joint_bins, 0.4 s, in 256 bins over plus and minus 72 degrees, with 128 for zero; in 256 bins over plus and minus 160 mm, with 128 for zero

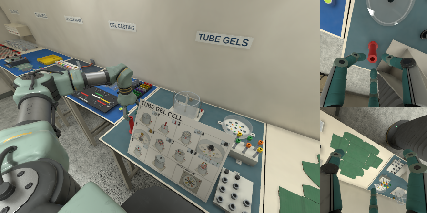R joints 6 115 19 106 -106 133 65, 309 -460 1300, 0 0 -100, 0 100 0, 142, tips 0 -82 147, 71 41 147, -71 41 147. L joints 88 72 -95 96 -122 100 -43, 449 467 1003, 0 0 -100, 80 -60 0, 44, tips 0 30 147, 26 -15 147, -26 -15 147. Torso joints 457. Base. Head 33 40. Camera 96 46 1502, 64 41 -65, 54 -84 0

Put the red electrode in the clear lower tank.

128 128 128 128 128 128 128 255 128 128 128 128 128 128 128 128 128 121 128 128 127 129 120 131 60 128 125 127 125 130 128 131 130 127 128 128 128 128 128 128
